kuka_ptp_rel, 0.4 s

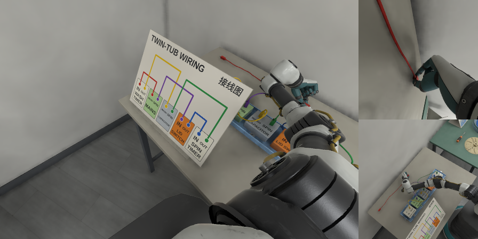R joints 10 60 51 6 -84 42, 183 -815 14, -70 -10 -71, 14 -99 0, 1, tips 15 34 124, 16 57 125, 6 44 69, -9 40 61, -21 40 55. Torso joints 315. Base. Camera 82 -50 557, 48 -36 -80, -56 -83 3

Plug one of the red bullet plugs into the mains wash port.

PTP_REL {A1 -2.04, A2 1.62, A3 2.59, A4 1.85, A5 -1.67, A6 0.62}
GRIP(0.5)
SET_middle({middle_x 0.1, middle_y 0.3, middle_z -4.1})
SET_ring({ring_x 0.1, ring_y 0.9, ring_z -3.7})
SET_little({little_x -0.5, little_y 1.0, little_z -2.4})
